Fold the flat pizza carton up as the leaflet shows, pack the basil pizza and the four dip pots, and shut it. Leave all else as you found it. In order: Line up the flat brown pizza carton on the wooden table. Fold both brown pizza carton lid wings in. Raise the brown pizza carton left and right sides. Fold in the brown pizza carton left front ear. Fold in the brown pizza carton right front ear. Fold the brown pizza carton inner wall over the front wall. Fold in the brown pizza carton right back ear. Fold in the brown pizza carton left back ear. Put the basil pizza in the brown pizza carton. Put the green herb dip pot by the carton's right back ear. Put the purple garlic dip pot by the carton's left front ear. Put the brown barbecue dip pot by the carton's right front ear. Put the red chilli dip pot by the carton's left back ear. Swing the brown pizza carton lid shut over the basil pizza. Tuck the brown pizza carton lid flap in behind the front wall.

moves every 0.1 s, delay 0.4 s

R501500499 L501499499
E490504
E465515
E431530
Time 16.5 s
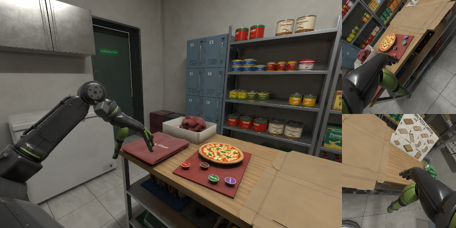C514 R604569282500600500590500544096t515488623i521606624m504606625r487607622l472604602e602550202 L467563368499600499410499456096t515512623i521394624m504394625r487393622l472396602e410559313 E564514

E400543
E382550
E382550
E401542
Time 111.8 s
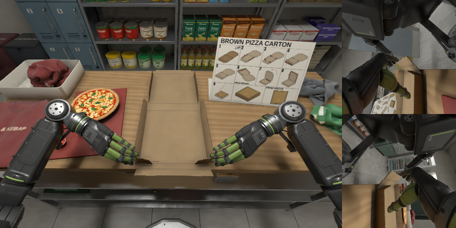C549 R543618311432571518453476415096t515488623i521605624m504606625r488607621l472603603e607606259 L460619312568571516455524586096t515512623i521394624m504393625r488393622l472397603e395608262 E500549

R503499491509484501500e507486509 L496499492509516499500e492486509
R503500492509484500500e506487509 L496499492509516499500e493486509
R503500493508486500500e505488508 L497499493508514499500e494488508
R502499495504492500500 L499500495504508500500
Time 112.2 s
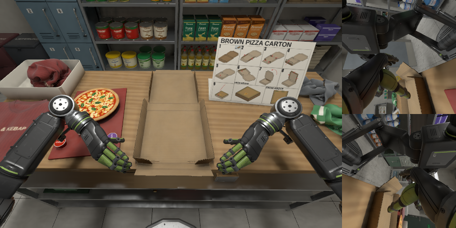C549 R544618308428569510475488404096t515488623i521605624m504606625r488607621l472603603e610600262 L459619308572569508477512597096t515512623i521394624m504393625r488393622l472397603e391602265 E500549

hold
R500499499 L500499499
hold
hold
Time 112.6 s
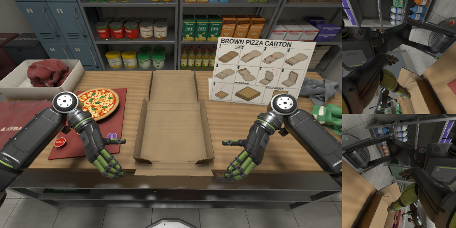C549 R545618305426568504493498400096t515488623i521605624m504606625r488607621l472603603e613596264 L458619306574568501496502600096t515512623i521394624m504393625r488393622l472397603e389598268 E500549

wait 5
R499513499e502497500 L500513499e496496498
R499526500e502498499 L500526499e496498496
R500532500e498504498 L499531500500499500500e500504495
R500531500 L500531500e504508495
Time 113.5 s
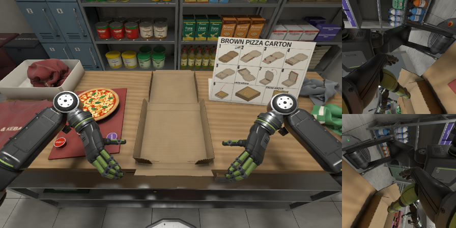C549 R545618305427568504493498400096t515488623i521605624m504606625r488607621l472603603e613596265 L458619306573568501496502600096t515512623i521394624m504393625r488393622l472397603e389598268 E500549

R496525500 L504525499
R491517500 L509517499501500500500
R486508499 L514508500
R483501499 L517502499
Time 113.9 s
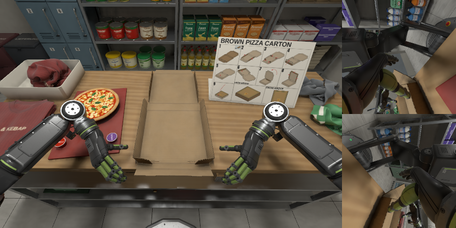C549 R545631306426568503493498400096t515488623i521605624m504606625r488607621l472603603e612597264 L458631306574568502496503600096t515512623i521394624m504393625r488393622l472397603e389599266 E500549

R483497500 L517497499
R485496499 L515495499
R485495499t499500500 L514495499
R485495499500500501500 L514495499500499499500
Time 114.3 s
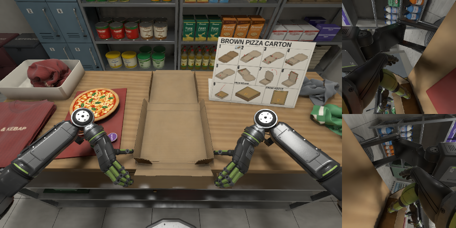C549 R540636306427568503493498400096t515488623i521605624m504606625r488607621l472603603e609601265 L463636306574568502496502600096t515512623i521394624m504393625r488393622l472397603e392602267 E500549

R487496499500506503500t496502501 L513496499500493498500t495498500
R487498498500513504500t491505502 L513498498500487496500t491495501
R488499497500516505500t489508502 L512499497500484495500t489493502
R488498497500516506500t487509503e503508478 L511498497499484494500t488491502e497509478
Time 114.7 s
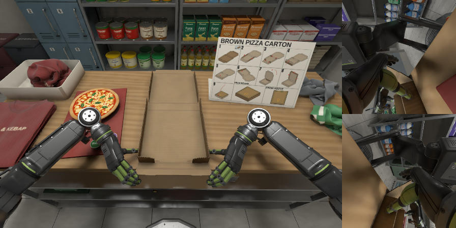C549 R534635306427568505492498400096t522483622i521605624m504606625r488607621l472603603e607602266 L468635306573568503494502600096t522516622i521394624m504393625r488393622l472397603e394603269 E500549

R488498498500516506500t486510503 L511498498499484494500t487490503
R488499499499516506500t486511503 L512499499499484494500t487488503
R489498500499515507500t486513503 L511498499499485493500t487487503
R489497500498514508500t487515504 L510497500498486492500t488484504
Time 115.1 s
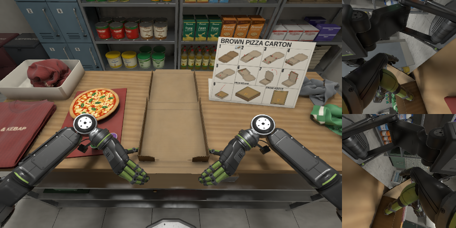C549 R530634307426564522469497405096t521482621i521605624m504606625r488607621l472603603e609604258 L472634307574564521471503596096t521518621i521394624m504393625r488393622l472397603e392606261 E500549

R489496500498514508500t488516504l500502499 L510496501498486492500t489482504
R489496500498515508500t489518504 L510496501497485492500t490481505
R489496501497515506500t491520505r499500501 L511496501496484493500t492479505r499502501
R489496502496515504500t493520505 L512496502496484495500t494478505r498503501l500498499
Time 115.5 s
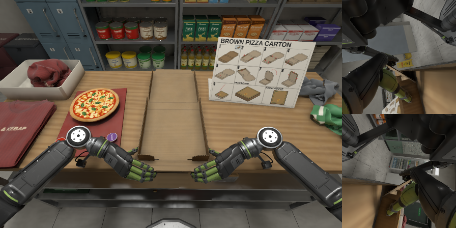C549 R527634308429558539447491416096t516481620i521605624m504606625r488607621l472603603e611606249 L476634308572559537448509585096t515520620i521394624m504393625r488392621l472396603e390608251 E500549

R488496503495515503500t495521505r499499501 L512496503494485497500t497477506
R488496503494515502500t496522505l502502499 L511496504493485498500t498476506
R488496503493515502500t497523506r498497501l503501499 L511495505493484498500t499476506r497504501
R489496503493513502500t498524506l504502499 L511495504493485498500t500475506l502498499
